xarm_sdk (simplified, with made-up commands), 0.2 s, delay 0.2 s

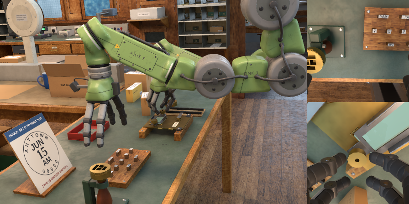R 513 -243 66, 17 -14 -98, 64 77 0, 29, tips 18 -22 147, 18 23 147, -18 19 146, -18 -19 146. L 483 285 185, 0 0 -100, 0 -100 0, 126, tips 18 74 147, 18 -74 147, -18 -74 147, -18 74 147. Base. Camera 55 1064 535, 33 -89 -30, -94 -33 -7
right.set_servo_cartesian([512.5, -243.5, 65.9, -179.9, 12.6, 140.1])
right.set_gripper_position(195)
right.move_thumb(18.2, -22.3, 146.6)
right.move_index(18.4, 22.6, 147.0)
right.move_middle(-18.4, 18.7, 145.7)
right.move_ring(-18.4, -18.7, 145.6)
left.set_servo_cartesian([483.3, 284.6, 185.4, -180.0, 0.1, 0.0])
left.set_gripper_position(850)
left.move_thumb(18.4, 74.0, 146.6)
left.move_index(18.4, -74.1, 146.5)
left.move_middle(-18.4, -74.1, 146.5)
left.move_ring(-18.4, 74.1, 146.5)
base.move(0.0, 0.0, 0.0)

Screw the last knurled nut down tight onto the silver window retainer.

right.set_servo_cartesian([515.4, -228.6, 65.9, -180.2, 12.8, 195.6])
right.set_gripper_position(193)
right.move_thumb(18.2, -22.2, 146.7)
right.move_index(18.4, 22.3, 146.9)
right.move_middle(-18.4, 21.1, 146.9)
right.move_ring(-18.4, -21.6, 146.8)
base.move(0.1, 0.0, 0.0)
